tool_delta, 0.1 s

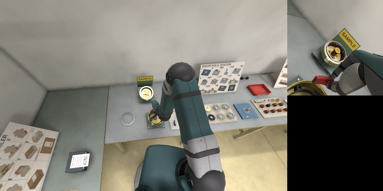R 86 840 461, -1 98 22, -25 -21 94, 0, tips 15 36 124, 17 54 125, 6 45 63. Base. Head 14 55. Camera 1758, 0 82 57, 100 0 0

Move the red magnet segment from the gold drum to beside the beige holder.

R500501497500500500501t502510497i501493498m500500500 B500500500
